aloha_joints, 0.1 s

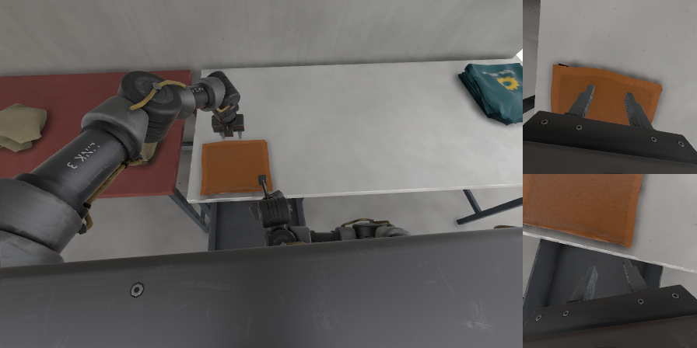R joints 19 9 -86 102 79 -81 -18, 387 -35 864, 48 7 -87, 39 -91 14, 48. L joints 76 -8 -129 37 -48 8 -34, 666 73 894, 22 0 -98, -2 -100 0, 55. Torso joints 906. Base. Camera 115 -4 1583, 47 -4 -88, -7 -100 0
[1.333, -0.134, -2.245, 0.653, -0.836, 0.141, -0.589, 0.50, 0.324, 0.164, -1.501, 1.784, 1.386, -1.406, -0.311, 0.43, 0.906, 0.000, 0.000, 0.000]

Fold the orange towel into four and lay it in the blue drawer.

[1.330, -0.136, -2.247, 0.645, -0.834, 0.145, -0.591, 0.50, 0.374, 0.198, -1.554, 1.800, 1.246, -1.446, -0.106, 0.43, 0.906, 0.000, 0.000, 0.000]
